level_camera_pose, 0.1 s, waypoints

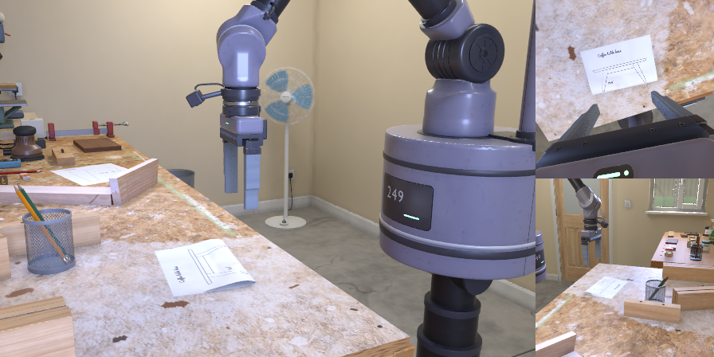R -49 237 916, -1 100 0, -35 0 94, 110. Camera 368, 0 22 98, 100 0 0
R488559479499600500465500594110

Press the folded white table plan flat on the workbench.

R488557479501600500466500594110
